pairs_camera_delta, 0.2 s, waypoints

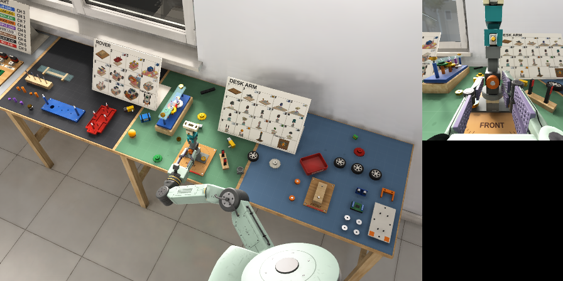R -104 64 1875, 40 -76 51, 91 31 -26, 37. Base. Camera 1669, -3 -57 -82

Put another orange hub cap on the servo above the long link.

position x=-5 y=+11 z=-7 rotation rx=+0.0 ry=+0.1 rz=-0.1 | base forward=+0 left=+0 turn_left=+0.0
